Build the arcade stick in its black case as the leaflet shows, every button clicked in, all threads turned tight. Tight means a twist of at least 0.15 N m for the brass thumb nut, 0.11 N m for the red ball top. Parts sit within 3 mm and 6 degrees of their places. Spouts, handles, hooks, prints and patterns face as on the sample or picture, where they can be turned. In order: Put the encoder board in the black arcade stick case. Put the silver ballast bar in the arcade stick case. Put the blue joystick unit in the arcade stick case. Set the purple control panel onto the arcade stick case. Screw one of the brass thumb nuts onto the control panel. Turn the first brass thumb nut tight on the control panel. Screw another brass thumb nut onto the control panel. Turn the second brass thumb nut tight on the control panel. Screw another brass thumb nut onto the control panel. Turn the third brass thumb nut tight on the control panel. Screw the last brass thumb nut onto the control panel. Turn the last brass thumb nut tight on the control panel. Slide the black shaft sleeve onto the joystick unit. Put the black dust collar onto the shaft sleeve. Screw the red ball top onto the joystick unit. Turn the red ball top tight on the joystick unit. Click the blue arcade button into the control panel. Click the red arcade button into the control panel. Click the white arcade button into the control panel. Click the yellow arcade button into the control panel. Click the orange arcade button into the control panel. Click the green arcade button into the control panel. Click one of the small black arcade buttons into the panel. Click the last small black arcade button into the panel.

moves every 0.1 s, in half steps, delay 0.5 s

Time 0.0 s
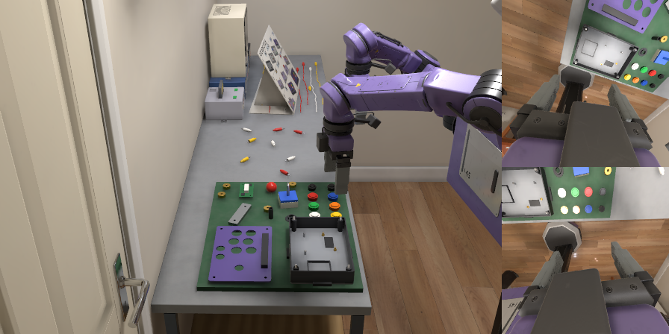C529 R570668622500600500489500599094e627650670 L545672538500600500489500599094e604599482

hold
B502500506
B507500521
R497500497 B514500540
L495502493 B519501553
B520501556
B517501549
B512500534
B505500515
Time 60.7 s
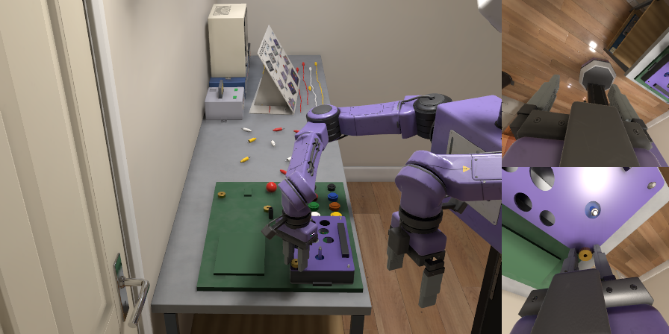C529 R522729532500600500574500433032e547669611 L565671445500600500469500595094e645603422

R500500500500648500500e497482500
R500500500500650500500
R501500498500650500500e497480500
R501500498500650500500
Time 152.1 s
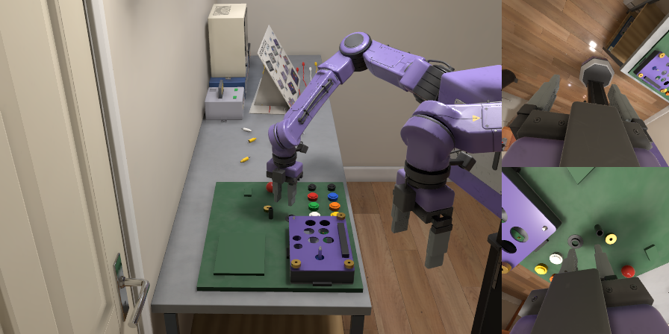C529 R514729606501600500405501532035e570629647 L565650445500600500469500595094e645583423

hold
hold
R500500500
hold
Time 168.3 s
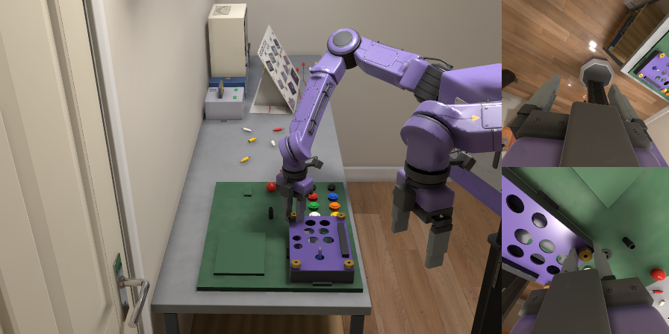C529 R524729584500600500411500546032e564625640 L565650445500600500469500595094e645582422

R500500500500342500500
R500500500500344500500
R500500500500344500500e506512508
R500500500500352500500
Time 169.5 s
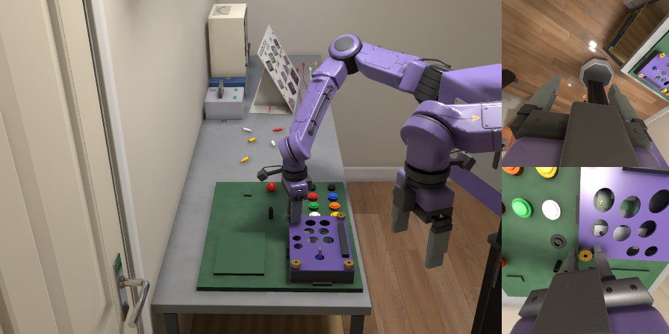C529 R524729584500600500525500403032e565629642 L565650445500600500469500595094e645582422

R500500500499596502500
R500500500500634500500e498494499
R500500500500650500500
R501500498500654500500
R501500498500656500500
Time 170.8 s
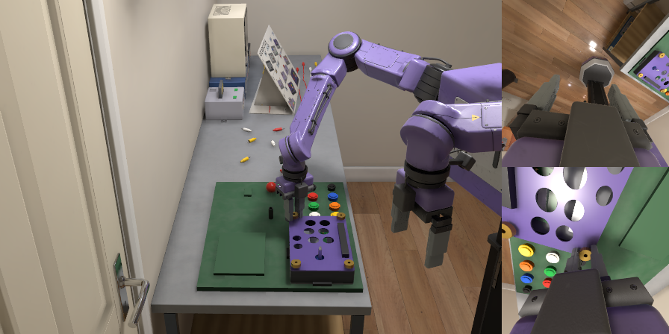C529 R524729585500600500403500474022e564626641 L565650445500600500469500595094e645582422

R498500499500658500500e497490495
R498500499500656500500
R498500499500656500500
R497500500500656500500e495482490
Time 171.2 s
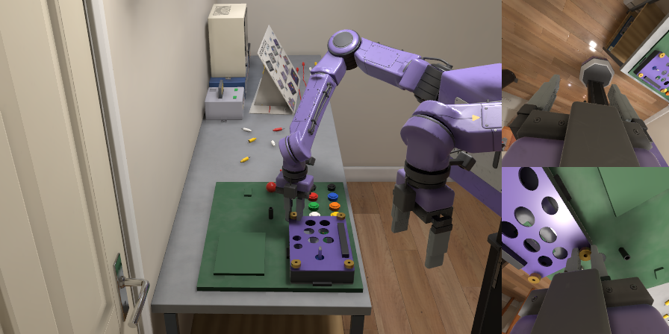C529 R524729585500600500418500557022e563624640 L565650445500600500469500595094e645582422

R497500500500658500500
R497500500502658501500e492480485
R497500500502656501500
R499500502502648501500e492478482
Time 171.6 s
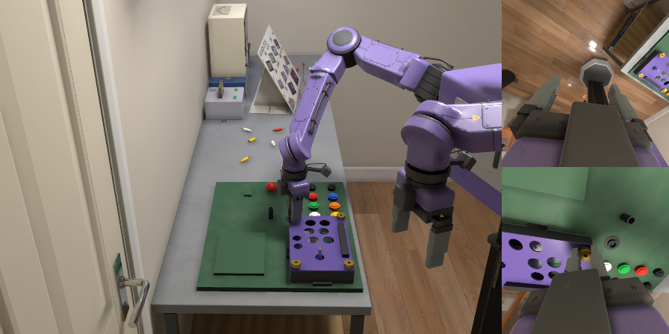C529 R524729584500600500491500600022e562622638 L565650445500600500469500595094e645582422

R499500502500608500500
R499500502500562500500
hold
hold
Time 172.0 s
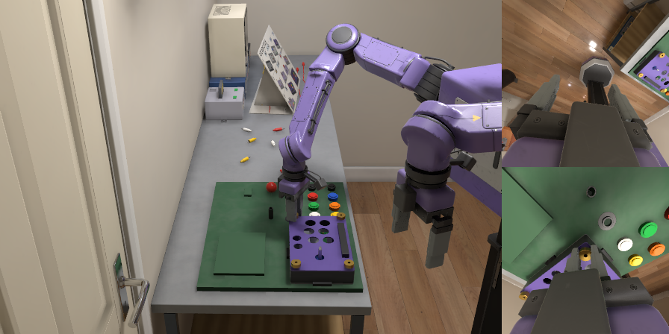C529 R524729584500600500570500571022e561619636 L565650445500600500469500595094e645582422

hold
hold
R499500502500452500510e503510508
R499500502500404500500
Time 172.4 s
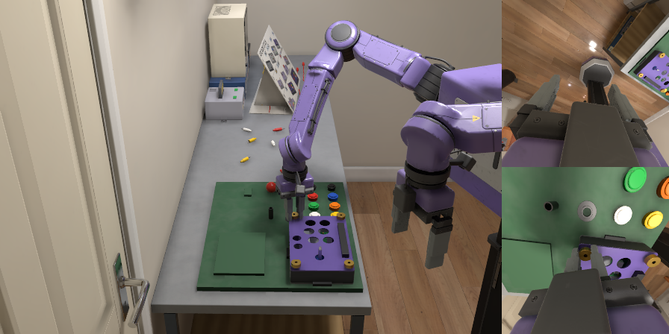C529 R524729584500600499597500522022e560617634 L565650444500600500469500595094e645582422

R499500502500364500500e508522518
R500500500500350500500
R500500500500346500500e510524519
R500500500500344500500
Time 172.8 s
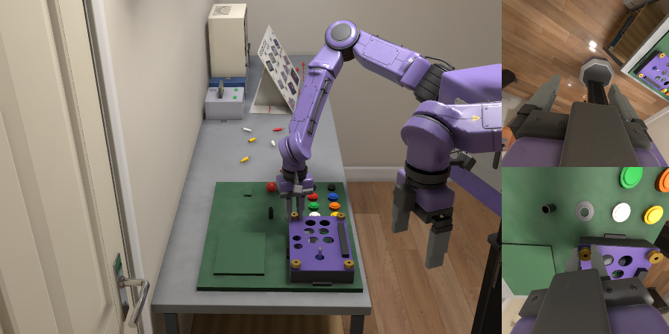C529 R524729584500600499598500521022e560617635 L565650444500600500469500595094e645582422

R502500501500344500500
R500500500500344500500e506516511
R500500500500344500500
R500500500500342500500e506518511
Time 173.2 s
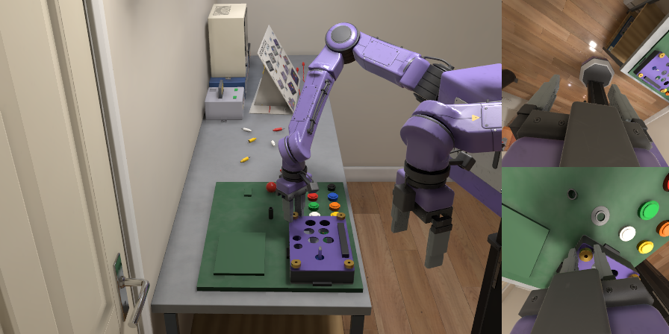C529 R524729584500600500561500580032e562620637 L565650445500600500469500595094e645582422

R500500500500342500500
R502500501500344500500
R500500500500344500500e505514507
R501500498500344500500
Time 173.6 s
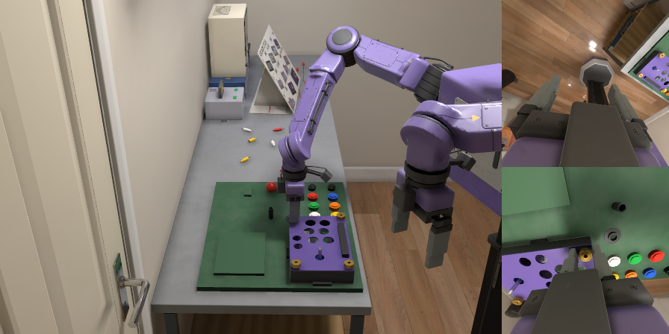C529 R524729585500600500479500598032e563623639 L565650445500600500469500595094e645582422

R500500500500344500500
R500500500500344500500e505510507
R500500500500342500500
R500500500500342500500
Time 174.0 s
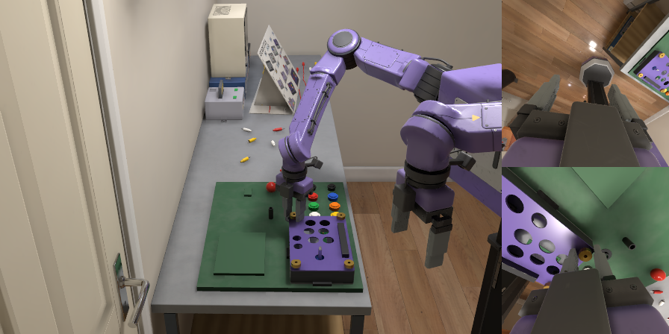C529 R524729585500600500411500547032e564625640 L565650445500600500469500595094e645582422

R500500500500344500500e506512508
R500498500500344500500
R500500500500344500500
R500498500500350500500
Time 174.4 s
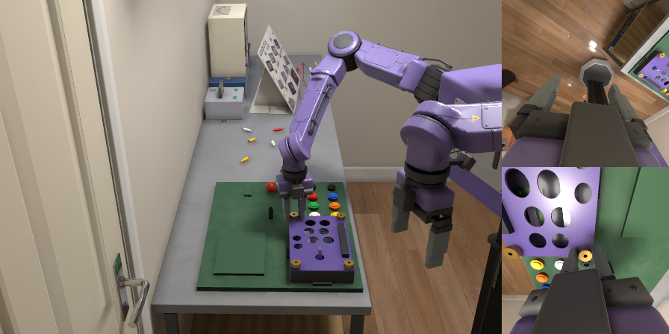C529 R524729584500600500407500463032e564627641 L565650445500600500469500595094e645582422

R500500500500392500500
R500500500500438500500
hold
hold
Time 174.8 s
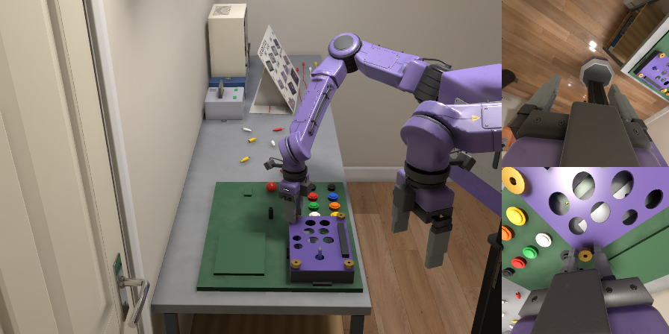C529 R524729584500600500479500402032e565629642 L565650445500600500469500595094e645583422

hold
hold
hold
R501500498500548500468e503504505
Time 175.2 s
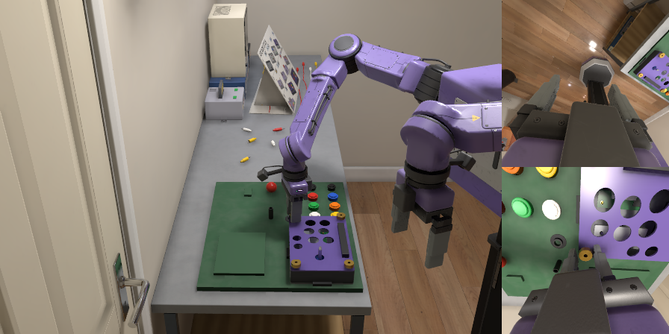C529 R524729584500600500525500403032e565629642 L565650445500600500469500595094e645583422

R500500500500596500500
R500500500500634500500
R500500500500650500500
R500500500500656500500
R500500500499656502500e498494496
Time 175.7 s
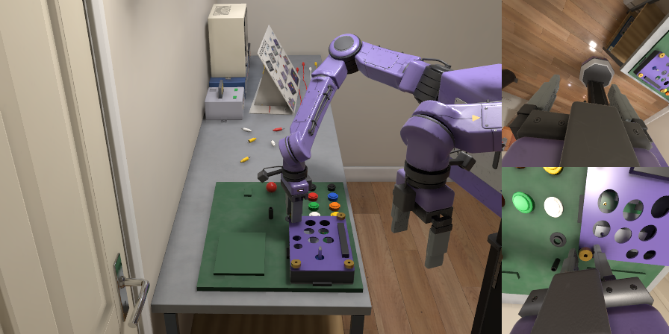C529 R524729584500600500526500404032e565629642 L565650445500600500469500595094e645582422

R501500498499656502500
R501500498499656502500
R501500498499658502500e497492495
R500500500500658500500
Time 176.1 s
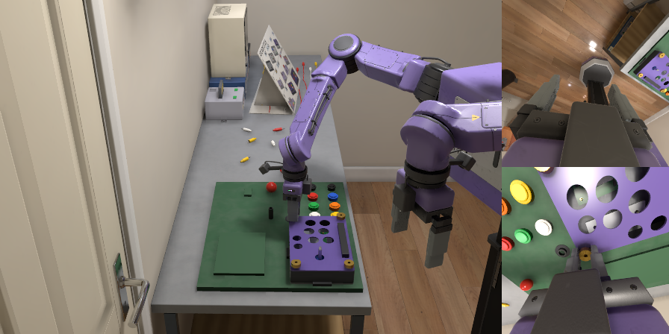C529 R524729585500600500448500415022e565628642 L565650445500600500469500595094e645582422

R498500499500656500500e497494497
R498500499500656500500
R498500499500656500500
R498500499500658500500e497486495
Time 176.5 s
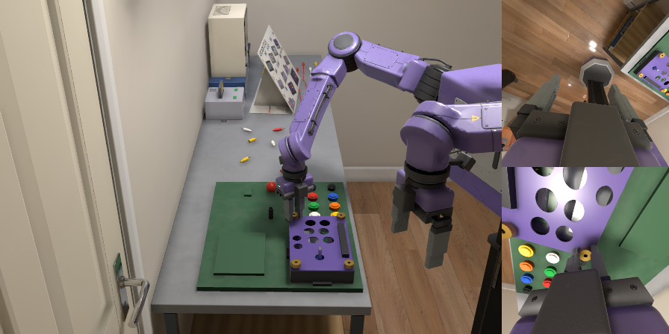C529 R524729585500600500403500474022e564626641 L565650445500600500469500595094e645583423

R498500499500658500500
R498500499500658500500e495486490
R498500499500656500500
R498500499500656500500e494484489
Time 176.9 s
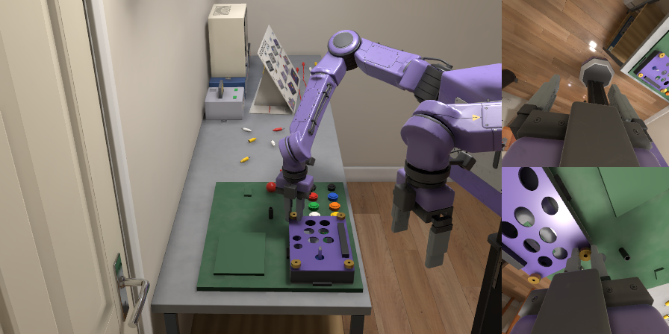C529 R524729585500600500418500557022e563625640 L565650445500600500469500595094e645582422

R497500500500656500500
R497500500500656500500e492480485
R499500502500656500500e493480486
R499500502500650500500
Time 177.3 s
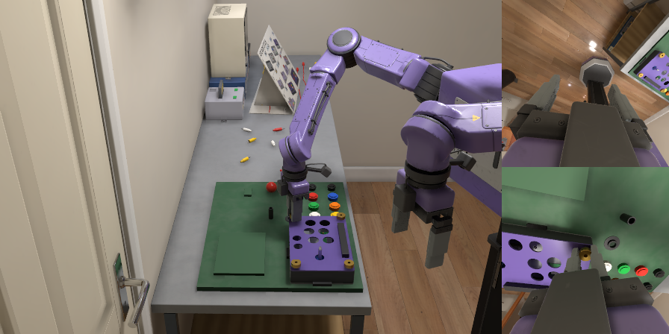C529 R524729584500600500491500600022e562622639 L565650445500600500469500595094e645582422

R499500502500610500500
hold
hold
hold
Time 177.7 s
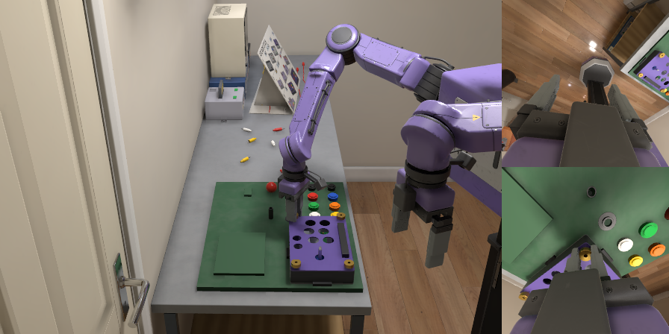C529 R524729584500600500570500572022e561619636 L565650445500600500469500595094e645582422

hold
hold
R499500502500452500510e503512508
R499500502500404500500e508522518
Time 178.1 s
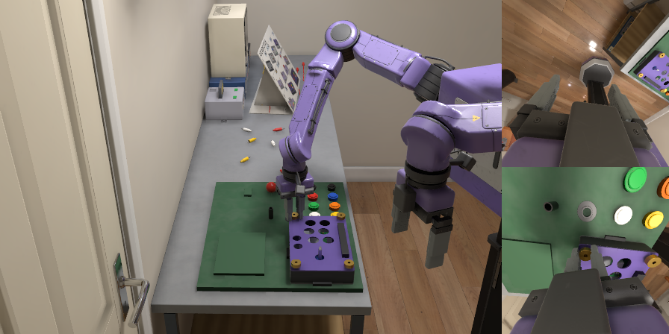C529 R524729584500600500597500522022e560617634 L565650444500600500469500595094e645582422

R499500502500364500500
R502500501500350500500e510524519
R500500500500344500500
R501500498500344500500e508520515
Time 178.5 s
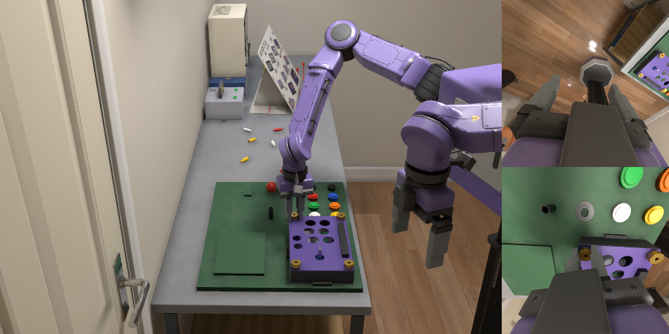C529 R524729584500600500598500521022e560617635 L565650444500600500469500595094e645582422

R500500500500344500500
R500500500500344500500e506520511
R500500500500344500500
R500500500502344501500
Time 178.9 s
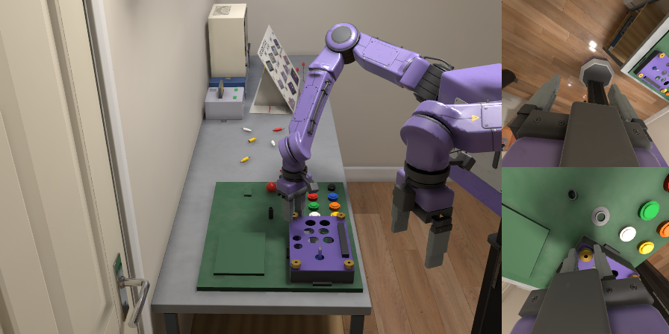C529 R524729585500600499561501580032e562621637 L565650445500600500469500595094e645582422

R500500500500344500500e506516511
R500500500500342500500
R500500500500342500500
R500500500500344500500e505512507
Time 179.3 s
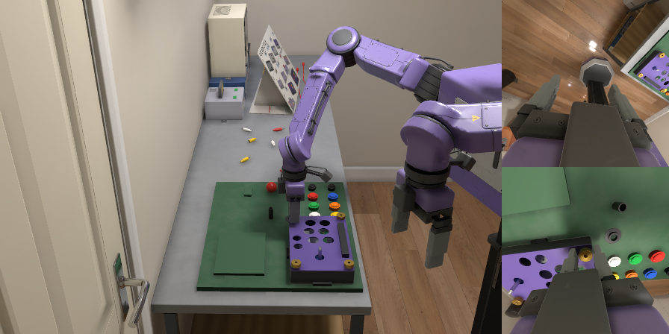C529 R524729584500600500468501595032e563623639 L565650445500600500469500595094e645582422

R500500500500344500500
R500500500500344500500
R500500500500344500500e505512507
R500500500500344500500
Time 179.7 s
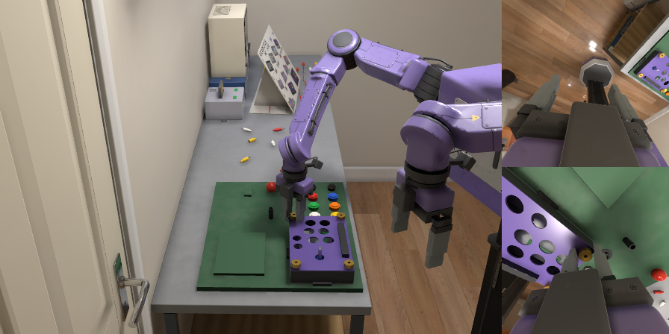C529 R524729584500600500407500536032e564626640 L565650445500600500469500595094e645582422

R500500500500344500500
R500500500499342502500
R500500500500342500500e508510509
R502500501500350500500
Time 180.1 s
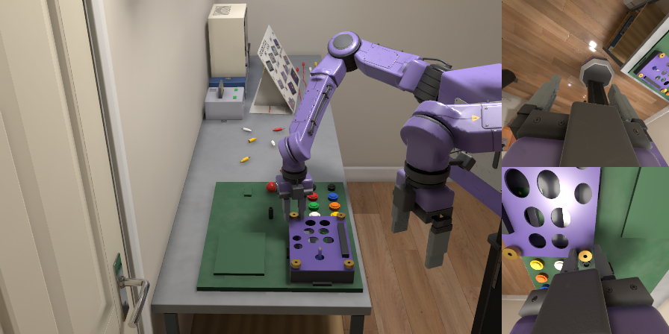C529 R524729584500600500407500462032e564627641 L565650445500600500469500595094e645582422

R500500500500392500500
R500498500500438500500
hold
hold
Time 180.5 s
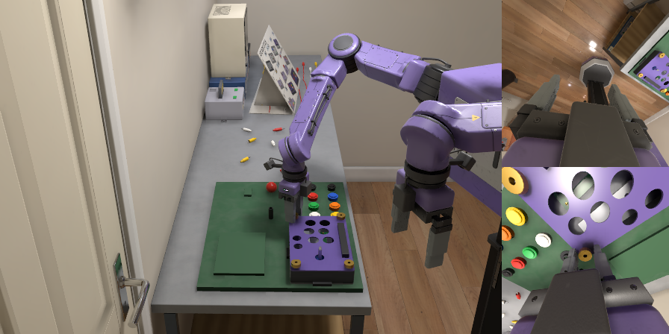C529 R524729584500600500469500405032e565629642 L565650445500600500469500595094e645582422

hold
hold
hold
R500500500500550500468
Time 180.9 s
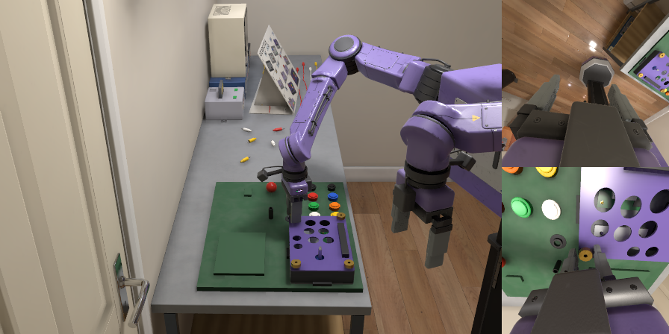C529 R524729585500600500525500403032e565630643 L565650445500600500469500595094e645582422

R500500500500598500500
R500500500500636500500e498494499
R500500500500648500500
R500500500500654500500
R500500500500656500500
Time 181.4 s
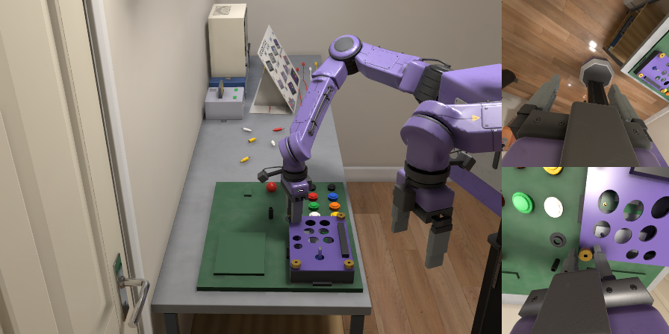C529 R524729584500600500522500403023e565630642 L565650445500600500469500595094e645582422

R500500500500656500500e498492499
R500500500500656500500
R500500500500656500500
R500500500500658500500e497492495
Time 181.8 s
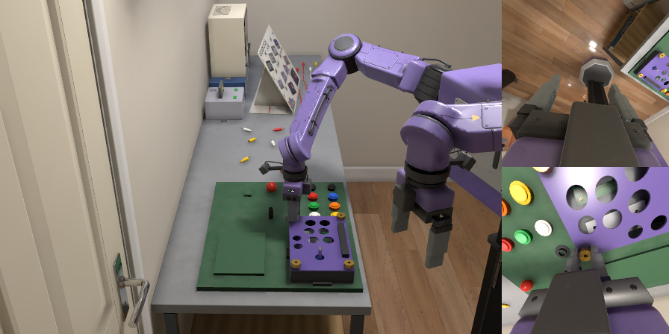C529 R524729585500600500457500410022e565628642 L565650445500600500469500595094e645582422

R500500500500658500500
R498500499500658500500
R498500499500656500500e495488493
R498500499500656500500
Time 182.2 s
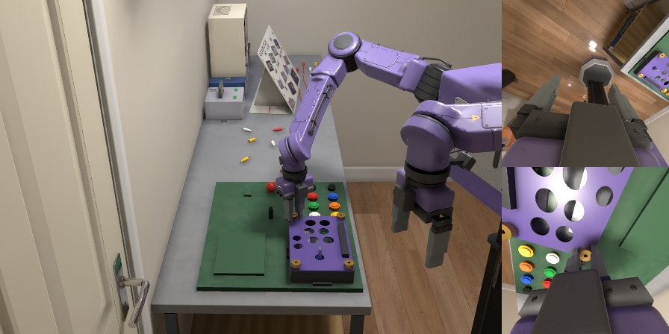C529 R524729585500600500403500474022e564627641 L565650445500600500469500595094e645582422

R498500499500656500500e495490493
R498500499500656500500
R498500499500656500500e494486489
R500500500500658500500
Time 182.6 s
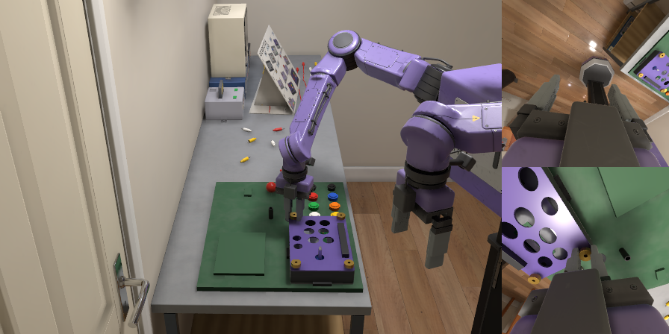C529 R524729585500600500425500566022e563625640 L565650445500600500469500595094e645582422

R500500500500658500500e492482485
R500500500500658500500e492482485
R499500502500656500500
R499500502500648500500e492482485
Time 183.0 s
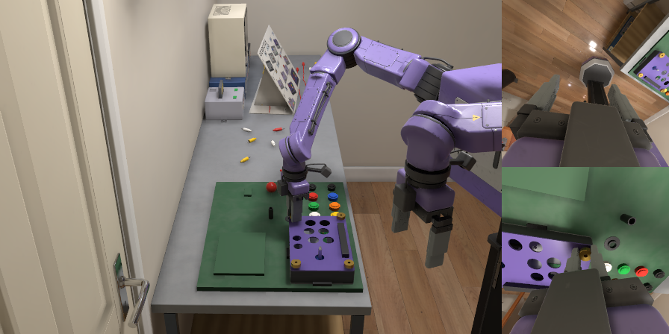C529 R524729584500600499490500600022e563623639 L565650445500600500469500595094e645582422

R499500502500608500500
R499500502500562500500
hold
hold
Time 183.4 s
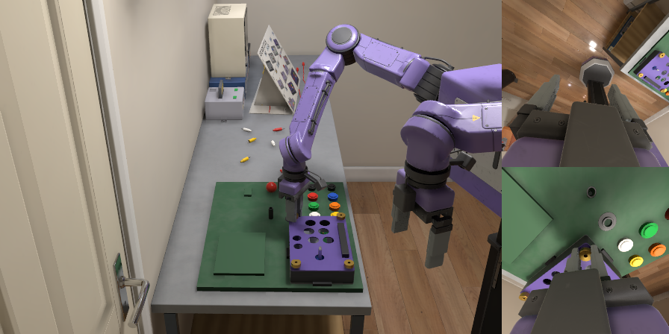C529 R524729584500600500570501571022e561619636 L565650445500600500469500595094e645582422

hold
hold
hold
R500500500500454500510
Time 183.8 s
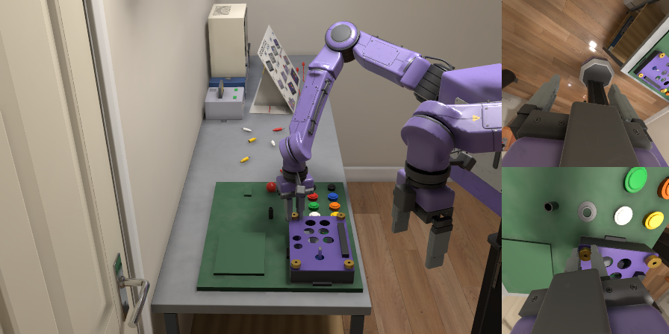C529 R524729584500600500597500522022e561618635 L565650444500600500469500595094e645582422

R500500500501408498500e503512508
R500500500501372498500
R500500500500358500500e510526519
R500500500500354500500
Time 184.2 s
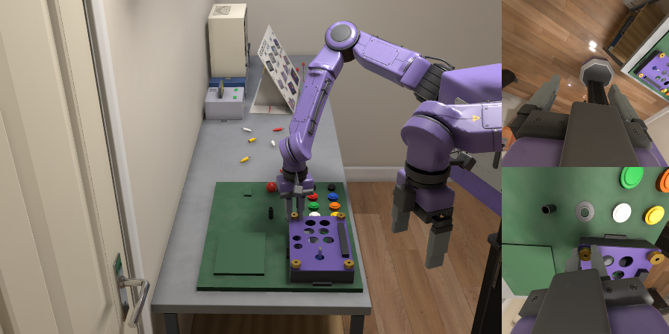C529 R524729584500600500598501520022e561618635 L565650444500600500469500595094e645582422

R500500500500354500500
R500500500500352500500e505518510
R500500500500360500500
R500500500500398500500
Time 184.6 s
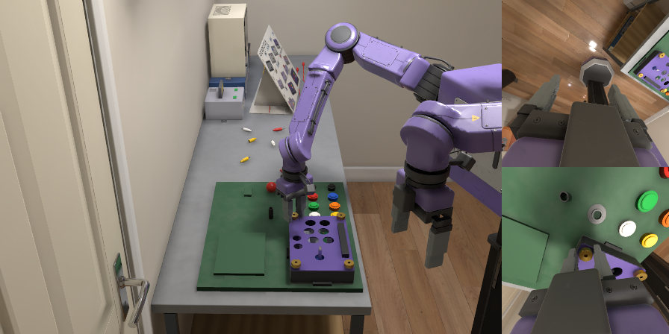C529 R524729584500600500571500570032e561620636 L565650445500600500469500595094e645582422

R500500500500442500500
hold
hold
hold
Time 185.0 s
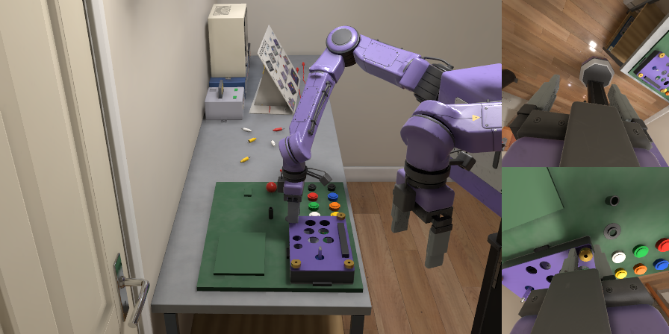C529 R524729584500600500498500600032e562623639 L565650445500600500469500595094e645582422

hold
hold
R500500500500546500468e500500500
R500500500500590500500
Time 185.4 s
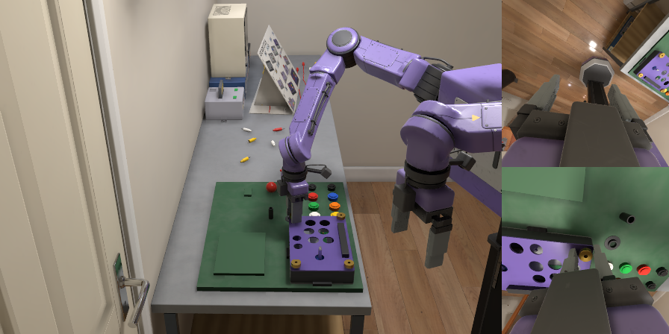C529 R524729584500600500473500596032e563623639 L565650445500600500469500595094e645582422

R500500500500616500500
R500500500500614500500e497490495
R500498500500598500500
R500498500500584500500
R500498500500574500500
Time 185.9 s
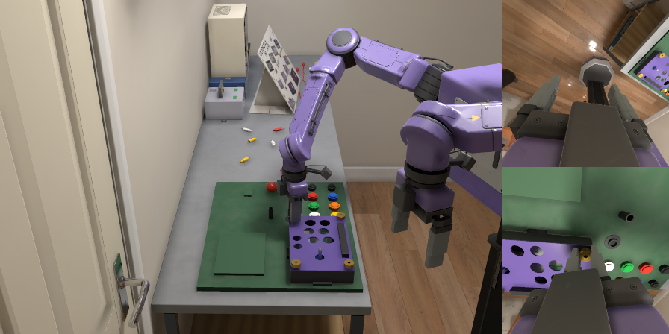C529 R524729584500600500492500600022e562623639 L565650445500600500469500595094e645582422

R500500500500568500500
R500498500500568500500e498492496
R500498500500566500500
R500498500500568500500
